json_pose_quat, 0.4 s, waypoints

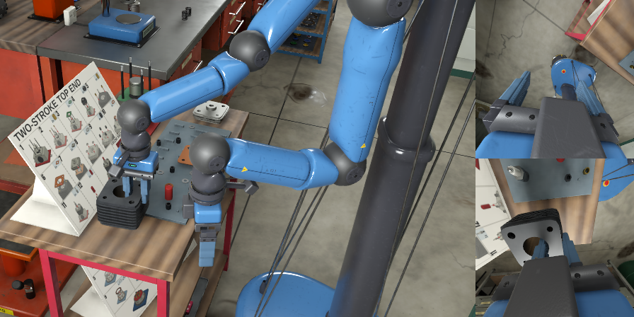R 527 144 925, 0 0 -100, -99 12 0, 31. L 348 347 990, 0 0 -100, 17 -99 0, 94. Base. Camera 309 1145 1775, -1 -81 -58, -100 -4 8
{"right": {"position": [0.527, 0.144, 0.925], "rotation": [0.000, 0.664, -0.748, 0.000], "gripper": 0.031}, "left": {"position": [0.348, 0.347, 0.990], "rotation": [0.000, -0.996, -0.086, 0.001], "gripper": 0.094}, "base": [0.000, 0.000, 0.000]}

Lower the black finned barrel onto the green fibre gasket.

{"right": {"position": [0.535, 0.093, 0.981], "rotation": [-0.003, 0.660, -0.751, 0.003], "gripper": 0.000}}
